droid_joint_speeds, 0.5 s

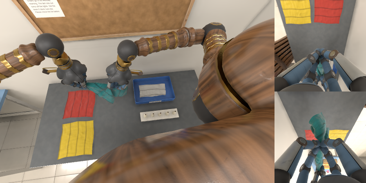R joints 55 72 -102 142 63 -79 -26, 457 -70 1239, 13 31 -94, -41 88 24, 4, tips 0 -13 175, 11 1 175, 2 11 175, -11 -3 175. L joints 41 80 -93 126 80 -94 -72, 522 91 1269, 0 0 -100, 92 39 0, 2, tips 0 10 182, 9 0 183, 2 -11 184, -10 2 184. Torso joints 638. Base. Head -28 64. Camera 93 -29 1861, 38 -20 -90, -46 -89 0

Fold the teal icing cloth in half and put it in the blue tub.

[0.00, 0.00, 0.00, 0.00, 0.00, 0.00, 0.00, 1.00, 0.000, 0.000, 0.000, 0.000, 0.000, 0.000, 0.000, 0.000, 0.000, 0.000, 0.000, 0.000, 0.00, 0.00, 0.00, 0.00, 0.00, 0.00, 0.00, 1.00, 0.000, 0.000, 0.000, 0.000, 0.000, 0.000, 0.000, 0.000, 0.000, 0.000, 0.000, 0.000, 0.000, 0.000, 0.000, 0.000, 0.00, 0.00]
